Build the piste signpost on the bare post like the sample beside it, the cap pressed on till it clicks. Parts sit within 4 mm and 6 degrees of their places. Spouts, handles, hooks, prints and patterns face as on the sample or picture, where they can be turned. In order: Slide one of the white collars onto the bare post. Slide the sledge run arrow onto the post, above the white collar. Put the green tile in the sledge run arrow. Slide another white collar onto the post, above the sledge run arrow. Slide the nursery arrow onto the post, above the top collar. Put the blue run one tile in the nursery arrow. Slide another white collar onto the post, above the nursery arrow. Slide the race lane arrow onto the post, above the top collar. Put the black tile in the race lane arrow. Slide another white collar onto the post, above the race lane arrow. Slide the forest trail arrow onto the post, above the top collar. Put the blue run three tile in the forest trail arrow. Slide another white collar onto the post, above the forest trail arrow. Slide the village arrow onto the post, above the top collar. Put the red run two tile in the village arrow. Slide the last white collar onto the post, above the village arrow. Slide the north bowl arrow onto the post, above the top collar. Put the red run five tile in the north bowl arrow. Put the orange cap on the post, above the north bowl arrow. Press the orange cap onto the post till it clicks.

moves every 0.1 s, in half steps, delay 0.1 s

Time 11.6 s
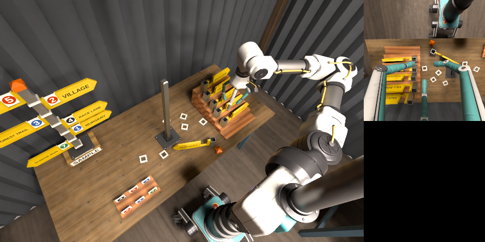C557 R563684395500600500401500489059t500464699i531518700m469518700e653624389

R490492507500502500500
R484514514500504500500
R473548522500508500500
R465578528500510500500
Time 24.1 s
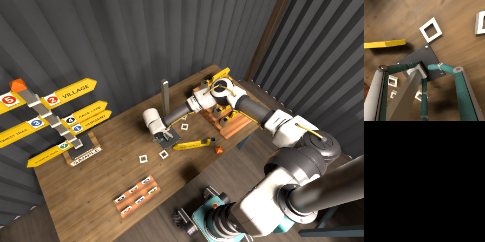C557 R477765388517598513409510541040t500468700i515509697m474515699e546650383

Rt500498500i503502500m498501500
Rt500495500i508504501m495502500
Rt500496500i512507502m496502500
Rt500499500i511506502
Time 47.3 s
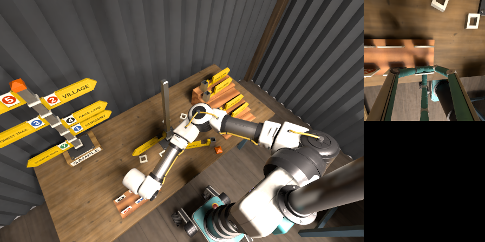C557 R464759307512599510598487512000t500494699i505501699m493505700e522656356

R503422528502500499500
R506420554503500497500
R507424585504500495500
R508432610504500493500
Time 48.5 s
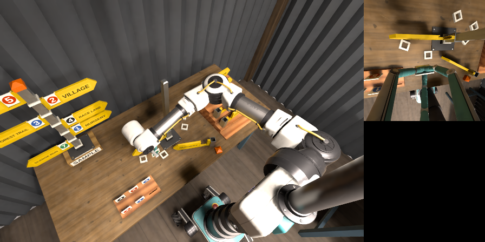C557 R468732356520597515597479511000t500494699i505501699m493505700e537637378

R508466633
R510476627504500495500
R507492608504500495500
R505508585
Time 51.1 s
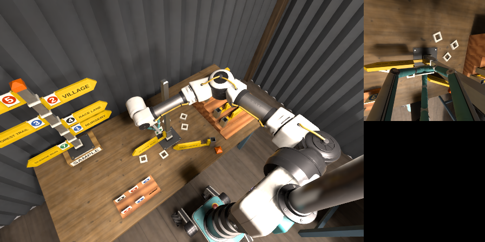C557 R470733384524596517596475509000t500494699i505501699m493505700e541638382

R500510492504514499500
R500512492504512499500
R500514494
R501514496
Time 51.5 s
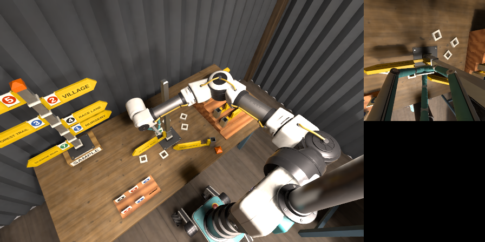C557 R470734383525595518597474503000t500494699i505501699m493505700e540639380

R499512496
R495506495
R497504495497500503500
R501504498493500509500e518498516
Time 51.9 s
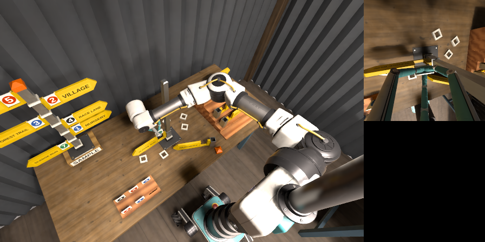C557 R470736382525595518597474502000t500494699i505501699m493505700e539640380

R507506504490500514500
R510508507487500517500
R511510505489500516500
R508510502
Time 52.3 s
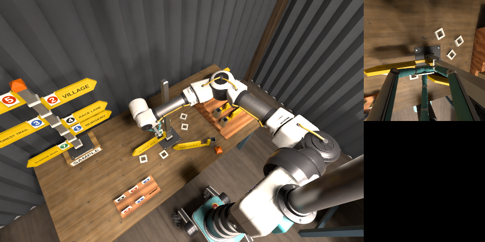C557 R470738383519597513598481503000t500494699i505501699m493505700e546640385

R504512499496500505500
R502512499
R501514498
R501514498
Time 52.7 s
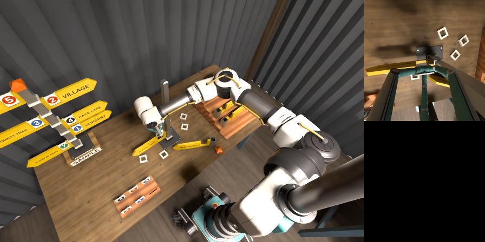C557 R471740383515598510599484503000t500494699i505501699m493505700e547642386

R501514498
R501514498
R501514498
R501514498
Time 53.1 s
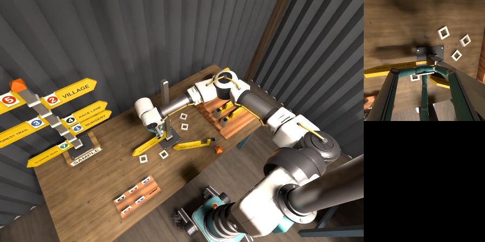C557 R471743383515598510599484503000t500494699i505501699m493505700e547643386

R501514498m517489492
R501514496
R501514496
R501514496
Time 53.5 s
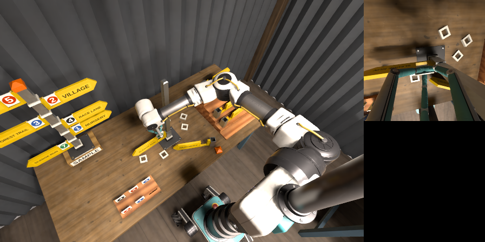C557 R471745383515598510599484503000t500494699i505501699m493505700e547645385

R501514498
R501514498
R501516498
R501516496
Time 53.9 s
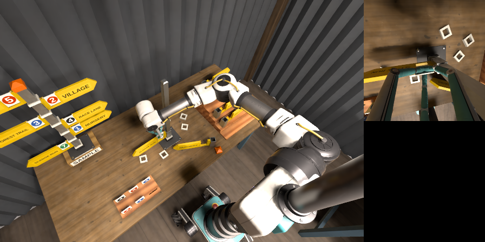C557 R471747383515598510599484503000t500494699i505501699m493505700e547646385

R501514496
R501514496
R501512498
hold
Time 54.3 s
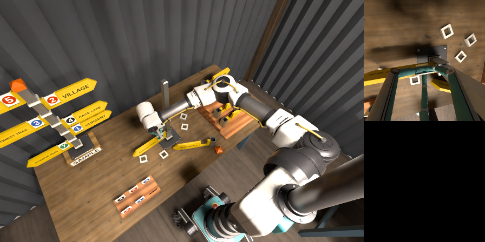C557 R471750383515598510599484503000t500494699i505501699m493505700e547648384

R499504498
Rt500512495m516489493
hold
R501500496
hold
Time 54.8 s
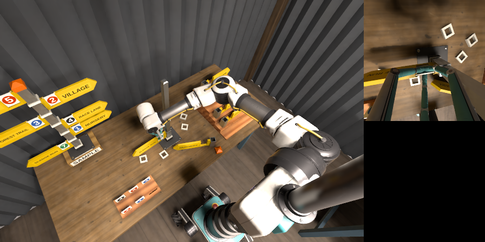C557 R471751383515598510599484503000t500494699i505501699m493505700e546648384

hold
Rt500509497i488495495m512491495
Rt500503499i496498499m504497499
Rt500499500i501500500m499500500
Rt500499500i501501500m499501500
Rt500498500i501501500m498501500
Rt500498500i502502500
Rt500494500i506504500m496502500
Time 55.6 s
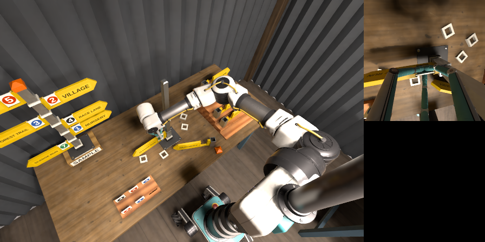C557 R471751383515598510599484503006t500491699i508502699m491506700e547648384

Rt500492500i507507500m496502499
Rt500492500i507507500
Rt500497500i502504500
Rt500501500m499500500
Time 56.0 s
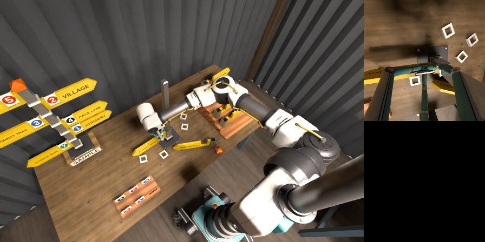C557 R471751383515598510599484503019t500484699i515507699m487508699e547648384

hold
R501494498
R501482498
R499466498t500496500i503504500m496502500
R495450496502500501500t500490500i508508500m492504500e495470503
R486442490504502499500t500486500i515511500m487507500e488464497
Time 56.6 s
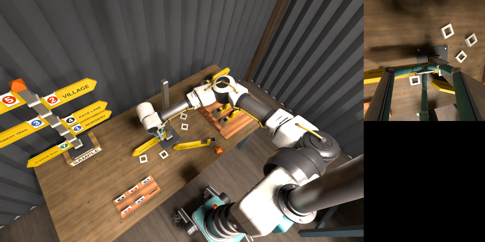C557 R471749383515598510599484503023t500482699i516509699m485509699e547646385

R463440475508506500500t500484500i519514500m486508500e466466480
R440444454512512501500i511506500e445474460
R431450437515518504500i503500500
R441460423515522504500i498497500m498501500
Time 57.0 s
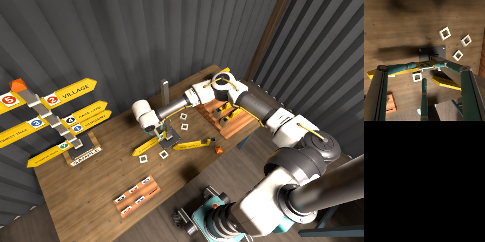C557 R465740380515598514599485499060t500465699i534521699m470517700e540641381

R475472418515524506500
R515484423515524506500
R565496437514528508500i499499500
R605504453514532510500e560490552
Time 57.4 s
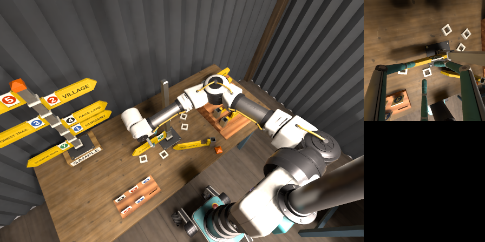C557 R462736368514597520598489486059t500464699i532519699m469518699e538640378

R632512475513538512500e585492567
R644518491511540513500
R647522510509544513500
R644524526504544514500
